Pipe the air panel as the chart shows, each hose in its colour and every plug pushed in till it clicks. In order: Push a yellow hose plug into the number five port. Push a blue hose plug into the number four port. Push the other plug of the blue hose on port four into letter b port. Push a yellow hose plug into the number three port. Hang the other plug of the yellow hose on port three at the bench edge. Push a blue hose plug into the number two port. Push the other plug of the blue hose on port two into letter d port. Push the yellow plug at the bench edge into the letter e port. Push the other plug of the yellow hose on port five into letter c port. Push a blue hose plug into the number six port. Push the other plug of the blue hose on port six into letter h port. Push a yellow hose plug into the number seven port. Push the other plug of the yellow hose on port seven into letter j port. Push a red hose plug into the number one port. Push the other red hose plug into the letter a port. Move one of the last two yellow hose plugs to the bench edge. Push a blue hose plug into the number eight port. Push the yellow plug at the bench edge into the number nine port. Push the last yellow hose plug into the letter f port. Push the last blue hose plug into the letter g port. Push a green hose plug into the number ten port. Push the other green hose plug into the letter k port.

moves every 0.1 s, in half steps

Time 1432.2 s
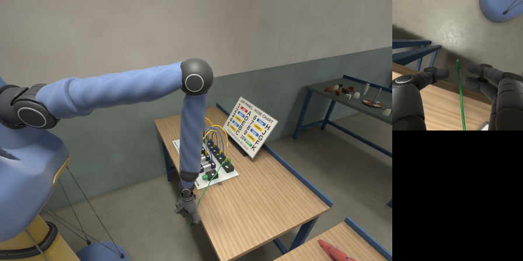C534 R486748405500600500431500572030t500473658i515526660m485526661e496551406

hold
hold
hold
hold
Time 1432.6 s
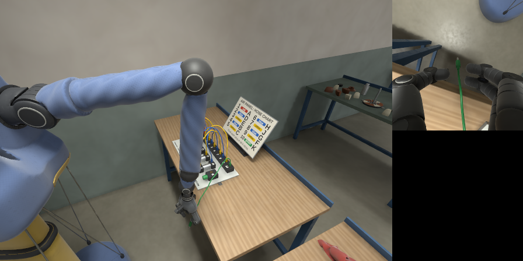C534 R486748405500600500431500572030t500473658i515526660m485526661e496551406

R498490499
R497478501
R494466510e495476490
R491458522
